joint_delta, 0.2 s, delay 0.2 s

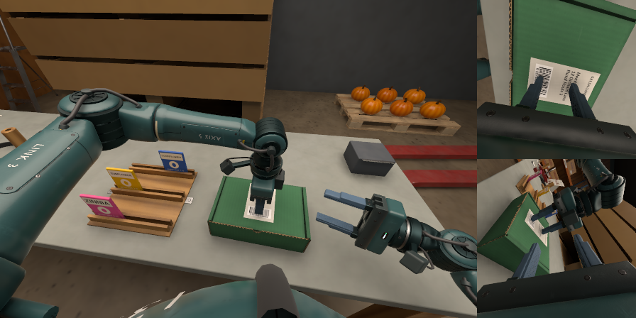R joints -10 46 -3 122 -59 47 -152, 378 -144 140, 34 94 -6, 20 -1 98, 60. L joints 91 15 -98 98 -92 82 -9, 415 0 81, 3 1 -100, 100 -5 3, 46. Torso joints 341. Base. Head 9 41. Camera 113 12 490, 74 11 -66, 15 -99 0

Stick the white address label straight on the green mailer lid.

R499500499502498498502500 L502506500541495501535500 B500500500 E500500
